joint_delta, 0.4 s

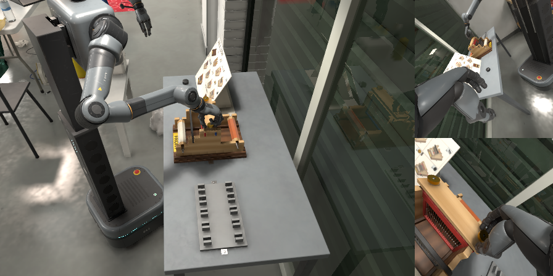R joints -51 43 13 133 25 -47 31, 316 -464 210, -1 -1 -100, 95 -30 0, 30, tips 16 23 123, 26 70 124, 6 70 124, -13 40 66. L joints 34 73 -40 73 122 -83 -104, 516 417 247, 8 -9 -99, 16 98 -8, 52, tips 17 -12 124, 27 -81 125, 6 -81 125, -13 -40 66. Torso joints 849. Base. Camera -321 -1236 1105, 45 56 -70, 78 -63 0

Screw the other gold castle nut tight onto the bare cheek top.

R460584557479744586246491t500506500i500494500m500499500r500500500 L497502501502501501498499t500500500i500500500m500500500r500500499 B500500500
